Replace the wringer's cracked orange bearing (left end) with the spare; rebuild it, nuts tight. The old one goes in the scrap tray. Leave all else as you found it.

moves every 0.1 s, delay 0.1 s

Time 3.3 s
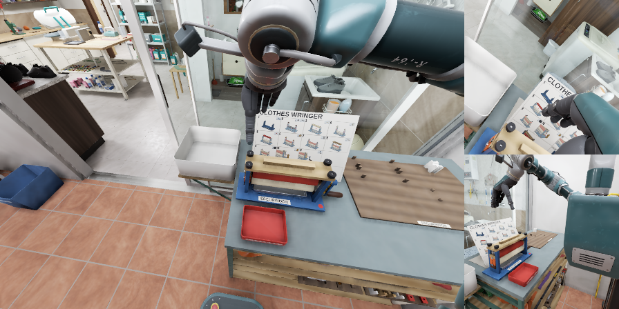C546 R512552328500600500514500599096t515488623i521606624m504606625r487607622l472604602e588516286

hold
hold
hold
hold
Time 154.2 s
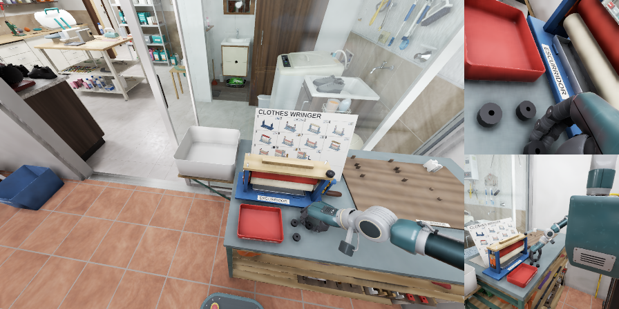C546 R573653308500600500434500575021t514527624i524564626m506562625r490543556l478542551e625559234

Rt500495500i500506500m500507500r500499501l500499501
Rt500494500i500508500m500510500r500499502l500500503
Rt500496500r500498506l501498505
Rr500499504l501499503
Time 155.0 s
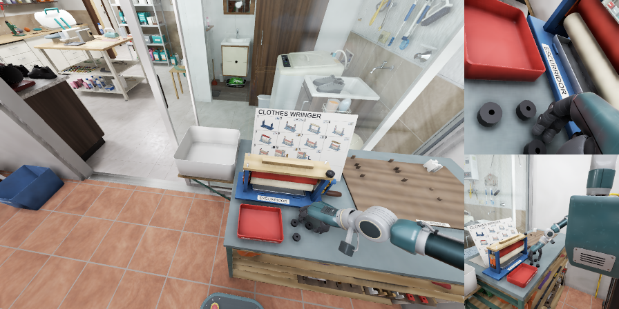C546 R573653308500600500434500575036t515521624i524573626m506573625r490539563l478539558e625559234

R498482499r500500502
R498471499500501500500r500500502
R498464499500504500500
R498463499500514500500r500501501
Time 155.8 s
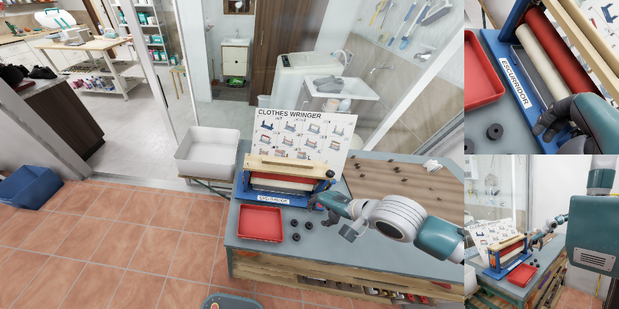C546 R572628308500600499472501596036t515521624i524573626m506573625r490540566l478539560e625556221

R498462500500544500500
R498456500500550500500
R498453500499554500500
R498453501499556500500e495476561
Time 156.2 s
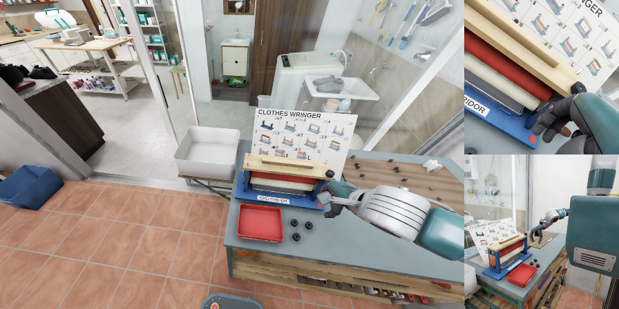C546 R573611308499600500540500592036t515522624i524573626m506573625r490540566l478539560e625554231

R501458506499556499500e489472569
R505465513498556499500e483474567
R508478522497556500500e477473562
R512489532498556500500e471462555
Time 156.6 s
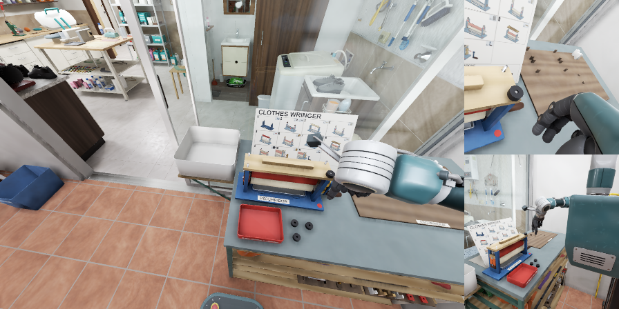C546 R575597314499600501593501536036t515522624i524573626m506573625r490540566l478539560e619543258

R516496539498555499500e466457549
R518499541499555499500e464463544
R515504535499551500500e468481538
R511510525500545500500e474493531
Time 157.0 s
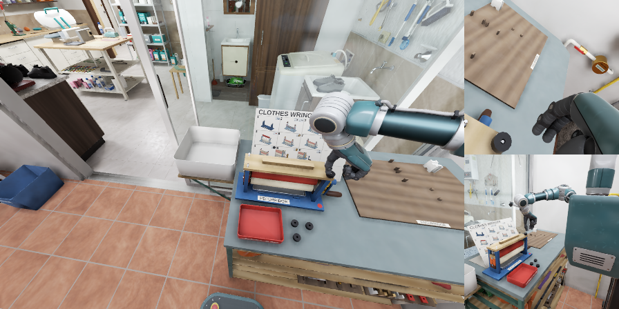C546 R583597329500600500592500460036t515522624i524573626m506573625r490540566l478539560e606529276

R506516513500533500500e483503522
R502519504500519499500e491508514
R499520499500509500500
R498517499501503500500
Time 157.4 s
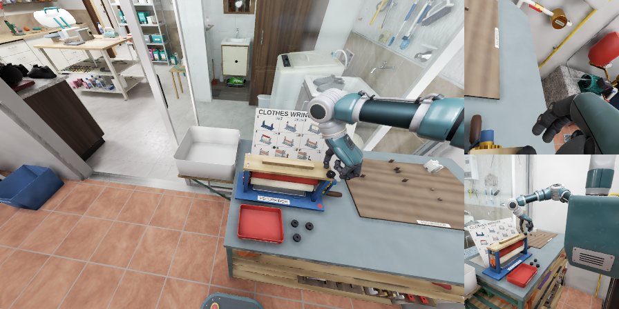C546 R584604333500600499574499432036t515522624i524573626m506573625r490540566l478539560e601531282

R498512499
hold
hold
hold
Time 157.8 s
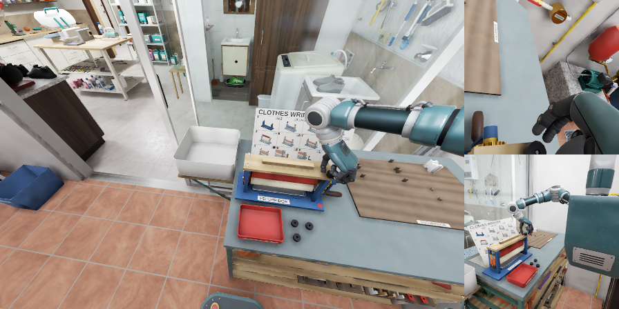C546 R584607333500600500573500432036t515522624i524573626m506573625r490540566l478539560e601533283

R499499499
hold
R500499500
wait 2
Ri500498500m500499500
R499499499500499500500t500505500i500494500m500495500
R499499500
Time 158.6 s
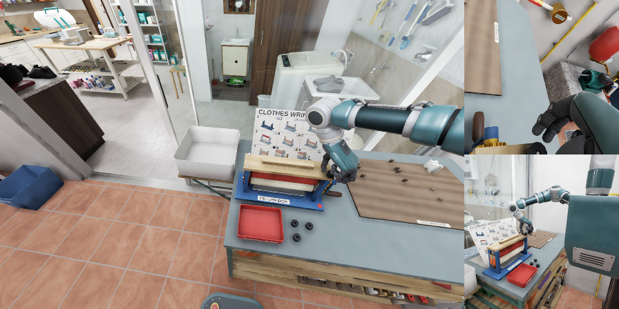C546 R585607333500600500574500432034t515522624i524571626m506571625r490540566l478539560e601533283

R498500500500498500500i499494500m500495500
R498500500500498500500t500504500i499494500m500495500
R498500500500497500500t500504500i500494500m500495500
R499499500500496500500t500504500i500494500m500495500
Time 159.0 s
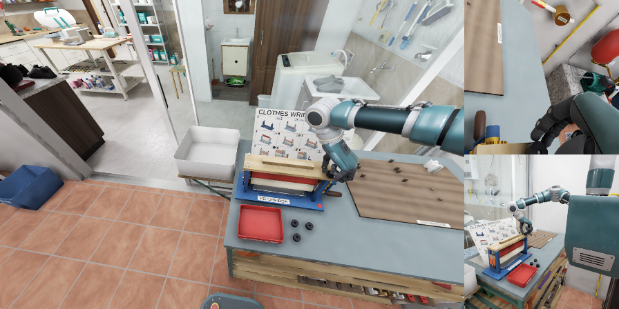C546 R585607334500600500576500435022t515527624i524563626m506565626r490540566l478539560e601533283

R499499499500493500500t500499500i500499500m500495500
R499499499501489500500t500504499i499496499m500498499
R499499499501480500500t501514496i499493497m500495497r500501498l501501498
R499499499501469499500t501518495i499491497m500494497r500500497e507494489
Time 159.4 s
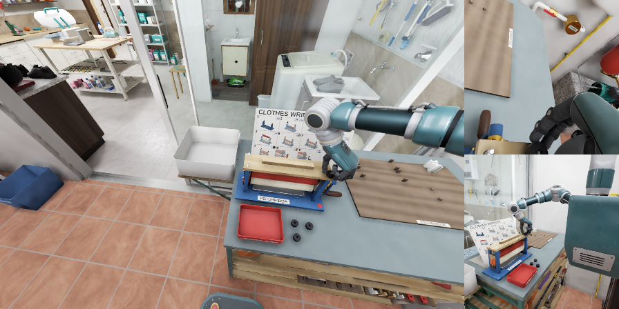C546 R585607334499600500586501449019t515528624i524562626m506562625r490540566l478539559e602532281

R499499499500457499500l501501497
R499498499500448500500m500493497r500500497
R499498499500444500500t501517495i498491497m500492497r500500497l500500498
R499498499501443500500t501519494i498490497m500491496l500500498e533521456
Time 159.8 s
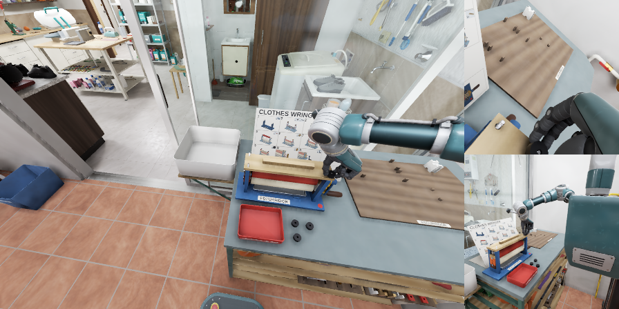C546 R585607334499600499599501515017t516529624i524561625m506562625r490540562l479540556e610531271

R499498499501442500500t501522493i498489497m499491496r500500497l500500498
R500498499501442500500t501522492i498489496m499490495l500501498
R500498499501444500500t501523492m499491496r500501497l500501498
R500497499502445500500m500491496l500501498
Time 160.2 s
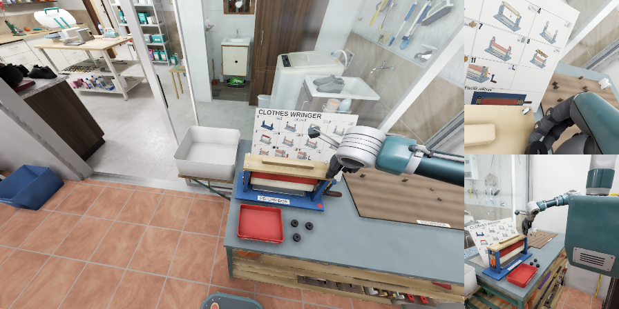C546 R584608334500600499556501583016t517530624i524561625m505561625r490540559l478541554e621540250

R501497499502449500500
R501497499501454500500t499521493i498488496r500501498l500501498
R501497499501458500500
R501497500501460501500
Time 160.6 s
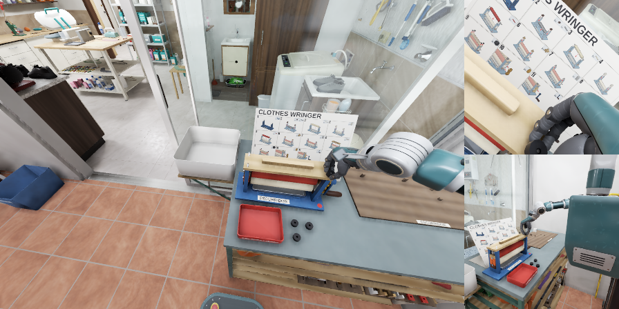C546 R584608334501600499491501600016t517531624i525562626m506562625r490542557l478542551e625546238

R501497500501462501500r499501499
R501497500500462501500
R501498500500461500500e498495512
R501497500501460501500
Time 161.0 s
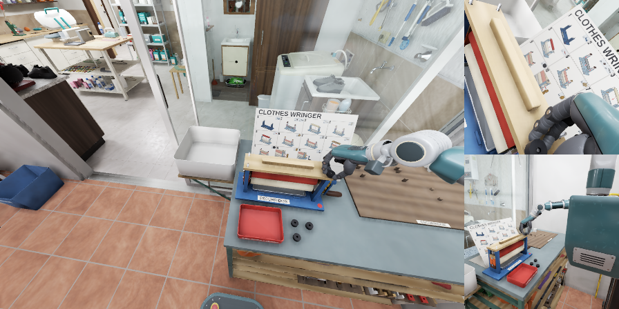C546 R584608334501600499440501580016t517531624i525562626m506562625r490542556l478542551e625546239

R500497500500456501500t497519493i497486495r500501500
R500498500500450501500
R500498501500445500500e487498546
R500498501500442500500
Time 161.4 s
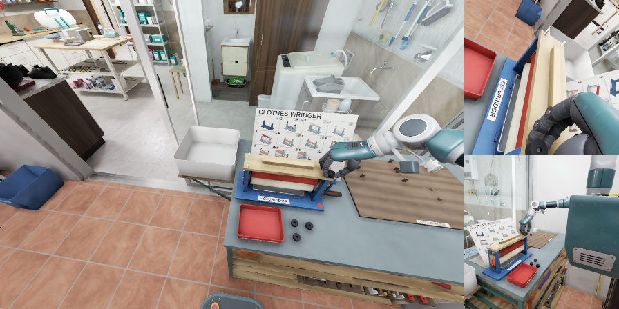C546 R584608334501600501403501523016t516532624i525562626m506563625r490543556l478542551e621546253

R499498500499442500500m500488495e477497555
R499498500499442500500
R499498500499442500500
R499499500499442500500e472498542
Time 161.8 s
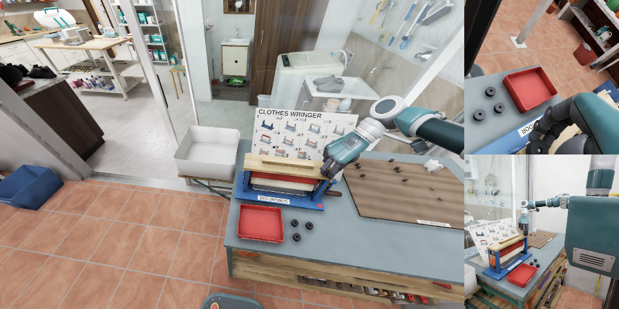C546 R585607334500600501417501444016t514532624i525562626m506563625r490543556l478542551e612545272

R499499499499442499500
R499499499500442499500e477493528
R498499499500443499500
R498499499500443499500t503520493
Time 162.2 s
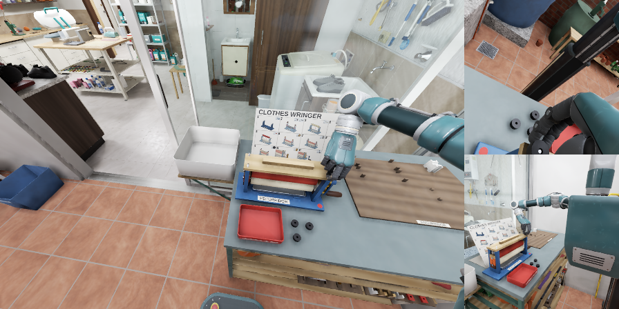C546 R585607334499600501485501401016t513531624i525560625m506563625r490543556l478542551e604543283

R498499499499452499500e491493508
R498498499499474499500
hold
R499499499
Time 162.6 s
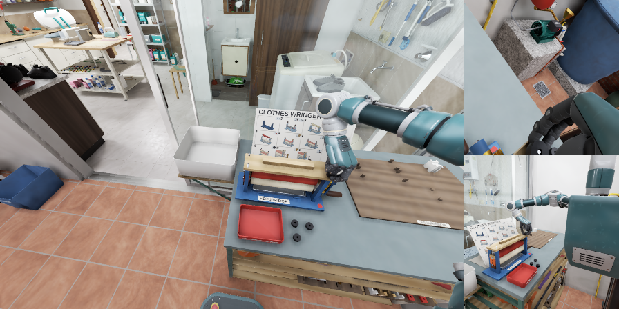C546 R585607334500600500528500404016t514530624i525560625m506562625r490543556l478542551e602541284

R499499499500500500500
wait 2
R499499499500506500500t502512497i498494498m500494498
R499499499500513500500t500501500i500499500m500499500
R499499499500523500500t500499500i500501500m500501500
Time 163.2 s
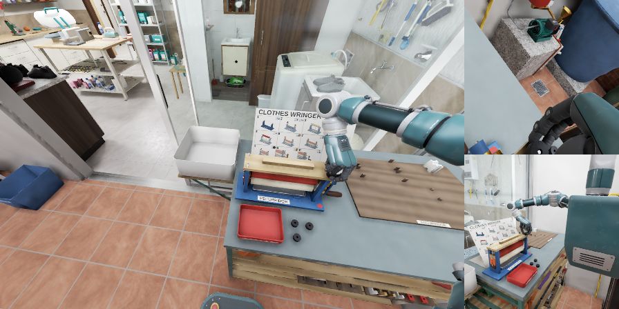C546 R585607334500600500520500402017t513529624i525561625m506563625r490543556l478542551e602542285

R499499499500533500500t500499500i500501500m500501500
R499499499500544500500t501498500i500502500m500502500e507506494
R499499499500551500500t501498500i500503500m500502500
R498499499500555500500t501496500i499507500m500504500r500499502l500499501e517505480
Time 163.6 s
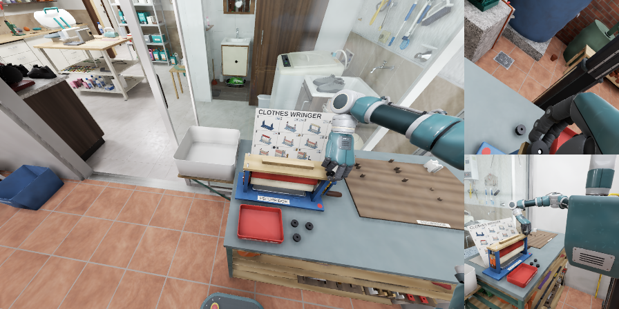C546 R585607334500600500463500407023t514527624i525563626m506566626r490543556l478542551e605544281

R498499499500556500500t501498500i499507499m500504499r500500504l501498505
R499498499500556500500i499504500m500503499r500499504l500499503e524504466
R500499498500556501500t501500500m500501500r500498506l501498505
R499498498501556501500m500499500r500498505l500500503e524499456
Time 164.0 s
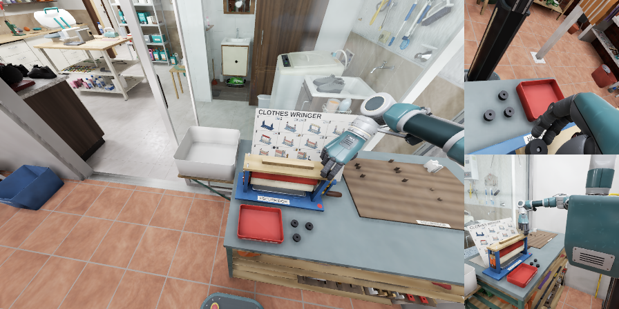C546 R584607334500600499407500462030t514525624i524569625m506570625r490542561l478540555e614546268

R499499498501556500500r500500503
R499498499501556500500r500500502l500500502
R499499499500555500500r500500502l501499502
R498499499501551500500e511501459
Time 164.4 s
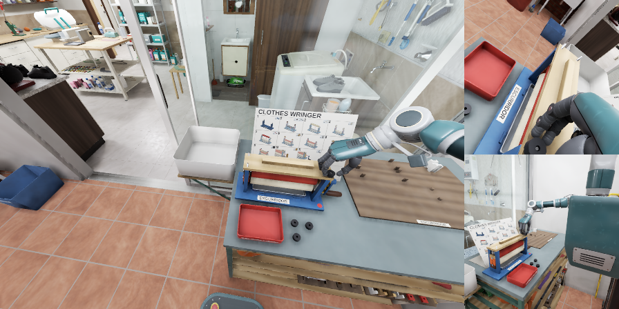C546 R585607334500600499408501540029t515525624i524569626m506569625r490541565l478540558e622546249

R498499499501547500500
R498499499501544500500
R498500498500541500500
R497499498500539500500
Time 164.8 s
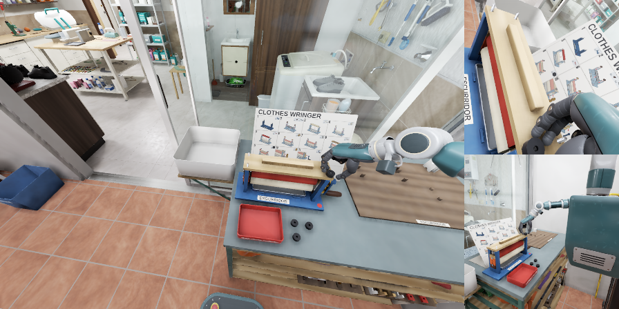C546 R585607334500600499450501587029t515525624i524569626m506569625r490541566l479539559e624546238

R497499499500538500500e502506493
R498499499500539500500
R499500499500541500500
R498499500501544500500
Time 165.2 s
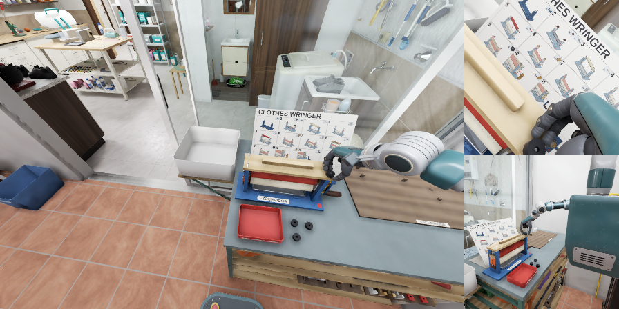C546 R584607334500600499504501600029t515525624i524569626m506569625r490541566l479539559e624548238

R498500500500548500500
R498500500500552500500
R498500500499555499500
R498500500499556499500
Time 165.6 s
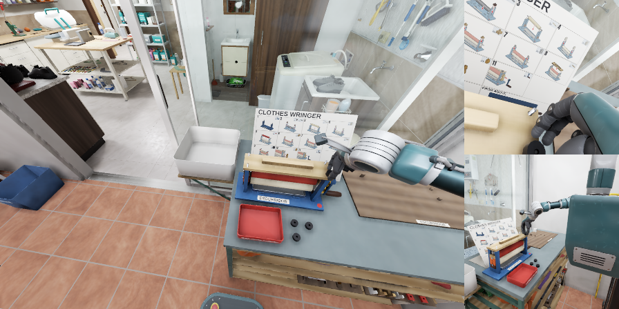C546 R584607334499600501569500573029t515525624i524569626m506569625r490541566l479539559e621544253

R498500499499556500500e477491551
R499500499499556500500
R499500498498557500500e475498543
R498500498498557500500e473488538
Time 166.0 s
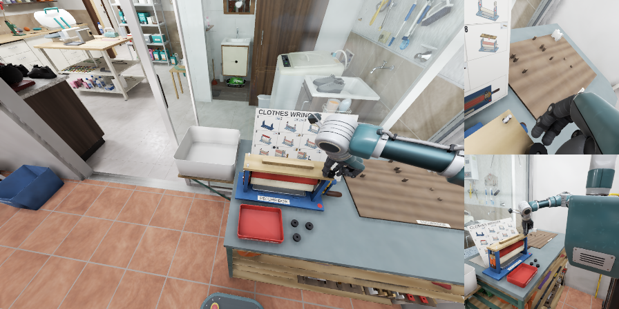C546 R585607334499600501600500502029t515525624i524569626m506569625r490541566l479539559e612542272

R498500498498556500500e472478532
R498498499499543500500e478481522
R498498499499521500500
hold
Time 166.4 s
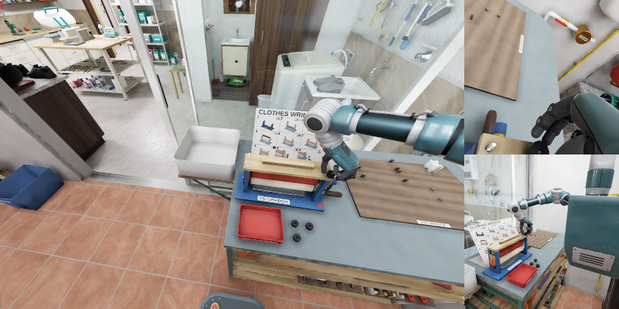C546 R585607334500600501584500446029t515525624i524569626m506569625r490541566l479539559e604536281

hold
Ri499499500
R499499499t500505500i499494500m500495500
Ri500494500
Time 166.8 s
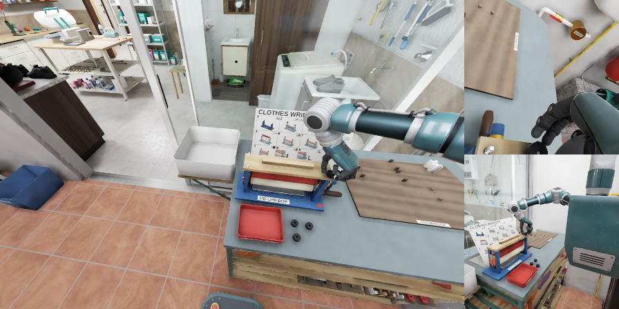C546 R584607334500600500584500446027t515526624i524568626m506568625r490541566l479539559e603536281

R499499498500498500500i500494500
R499499498500496500500t500499500i500494500m500495500
R499499498500493500500i500494500
R498499498500489500500i500494500m500498500
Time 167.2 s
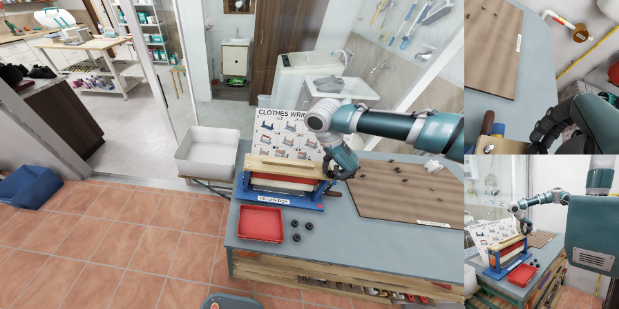C546 R585607333500600500587500451020t515526625i524561626m506562626r490541566l479539559e604536280

R498499499500479500500t500507499i500498499
R498499499500469500500t500513497i499497498m500498498r500500498l500500498e509496487
R498499499501458500500t501516496i498495497m500496498r500500497
R499499499501450500500t500513497l501500497e520496469
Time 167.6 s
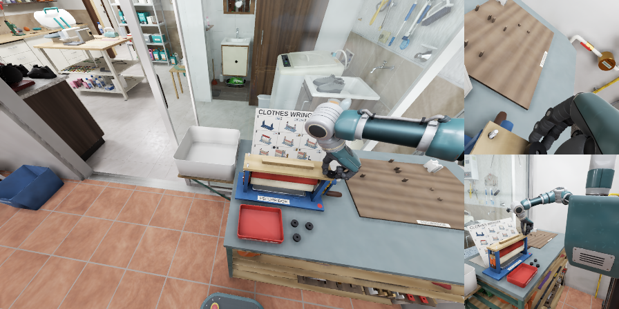C546 R584607333500600500600500490018t516529624i524561626m506562625r490540564l479539558e608534274

R500499498501445500500t500512497i499492498m500495498r500500497
R499498498501444500500r500500497l501501497
R499498498501444500500e528522448
R500498498501444499500i498492497r500500497l500500498
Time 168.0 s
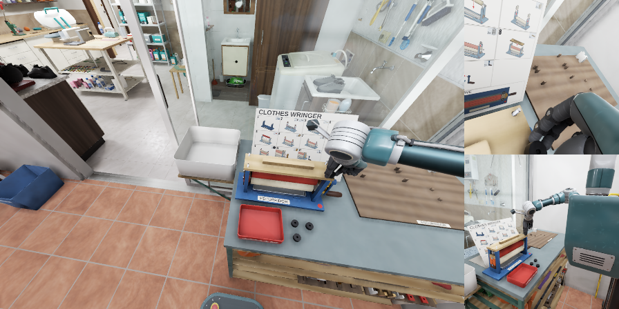C546 R584607333499600499577501564018t516529624i524561626m506562625r490540561l479540555e618538257

R500498498501446499500l500500498
R500498498501448500500
R500498499501452501500t498512497r500501497l500501498
R501498499501457501500e505507475
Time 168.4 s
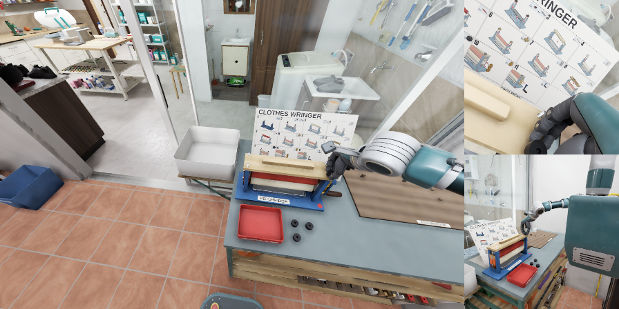C546 R584607333500600499513501599018t517530624i524562626m506563625r490540558l479540553e624545240

R501498499501460500500
R501498499501461500500
R501498499501462501500t498510497m500494498r500501499l500501499
R501497500501461501500e500508507
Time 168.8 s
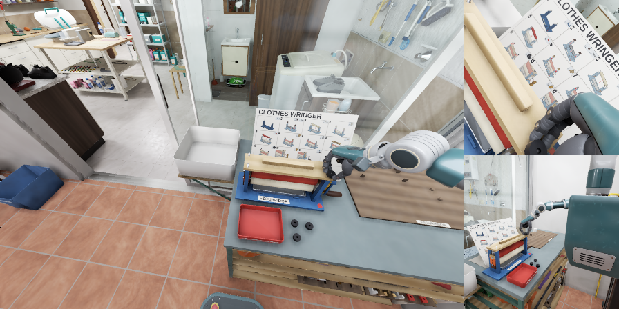C546 R584607333501600499458501591018t516530624i524563626m506563625r490541557l478541552e625546237

R501498500501459501500e499512515
R500498500500457501500e498514521
R500498500500453500500
R500498499500448500500
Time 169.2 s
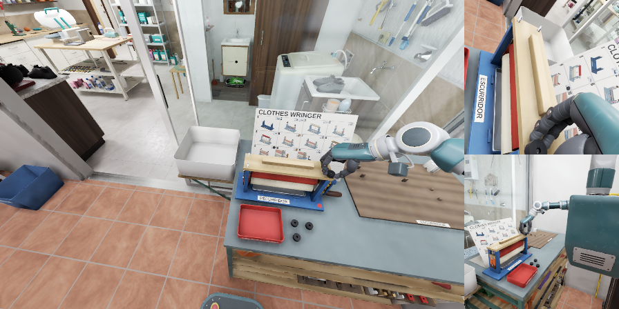C546 R584607334501600500413501550018t516530624i524563626m506564626r490542556l478542551e624551246

R500498499500445500500
R500499499499444501500
R499499499499444500500e478499550
R499499499500444500500e475493550
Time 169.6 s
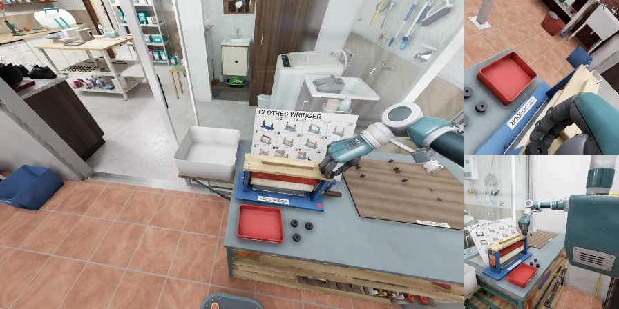C546 R584607333500600501404500473018t515530624i524562626m506564625r490542556l478542551e617552264

R499499499500443500500
R499499499499443499500e474496538
R499499499499444499500
R499499499500444499500e479487525
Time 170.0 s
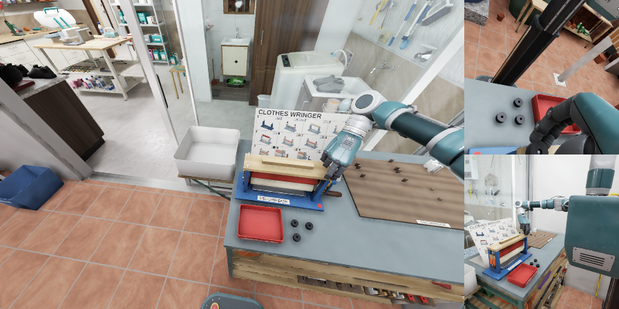C546 R584607333499600501452501412018t514530624i524561626m506563625r490542556l478542551e608549279

R499499499500444499500e481479520
R499499499500444498500e485477513
R498499499499458499500
R499499499499479500500
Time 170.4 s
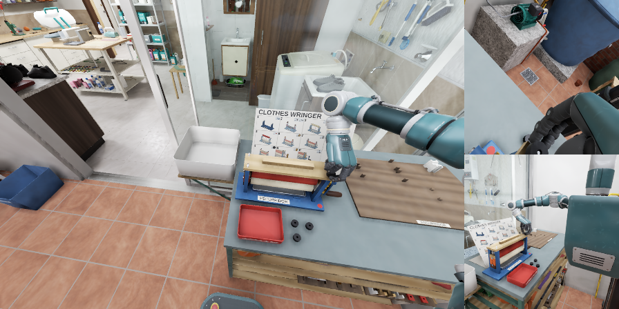C546 R585607333500600500523500403018t514529624i523561625m506562625r490542556l478542551e602542284

hold
hold
R498499499500502499500t502512497i499494498r499501500
R498499499500506499500t501506499i500497499m500497499r500501500
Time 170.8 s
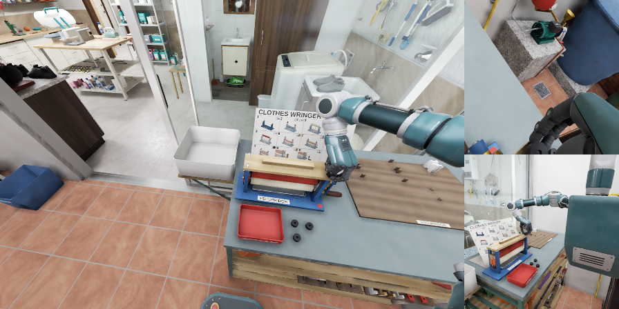C546 R585607333500600500528500404018t514529624i523560625m506562625r490542556l478542551e602542284

R498499499500513500500t500499500i500501500m500501500r500499500
R499499499500523500500r500499500e501502499
R499499499500533500500t500498500i499502500m500501500
R498499499500543500500t500498500i500502500m500502500
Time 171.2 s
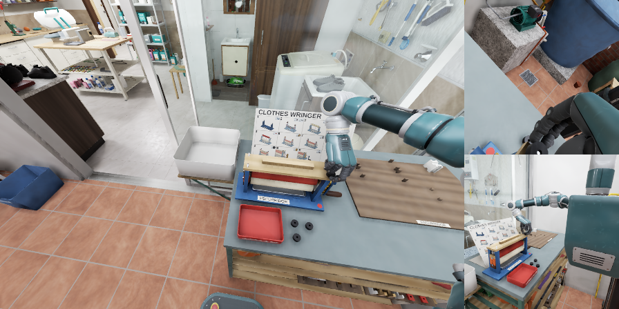C546 R585607333500600500498500400021t514527624i524562626m506565626r490542556l478542551e602543284

R498500499500550500500t500497500i500503500m500503500e512507487
R499499499500554500500i500503500
R500498499500556500500e521503472
R500498498500556501500t501500500i500504500m500501500r500500502l500499501
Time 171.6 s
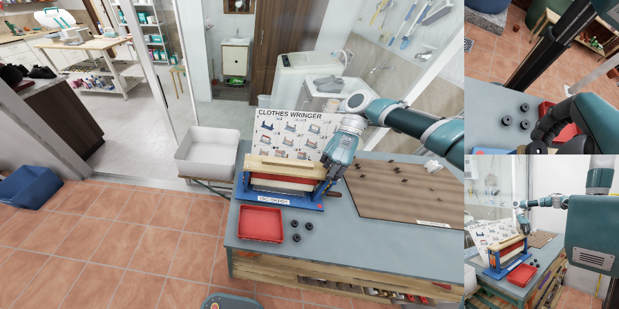C546 R584607333500600500430500428027t513525624i524566626m506568626r490541556l478542551e609545276

R499499498501555500500l500499502e525503460
R499499499501555500500r500499504l500499503
R499499499500555500500r500499504e521500454
R499498499500556501500l501498503
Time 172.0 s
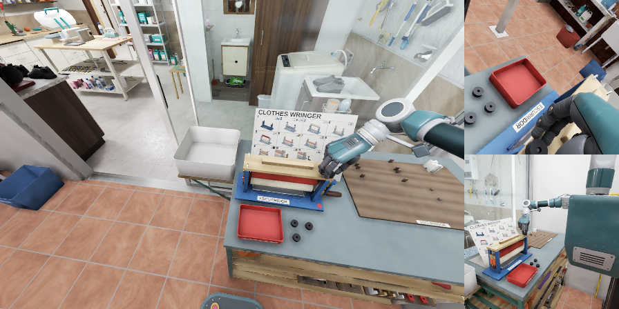C546 R584607334501600499400501499029t514525624i524569626m506568626r490541560l478540554e618546259

R498498498501555500500l501499505
R499499498501552500500r500500502e512502457
R498499498501548500500r500500502
R498499499501544500500r500500502l500500502
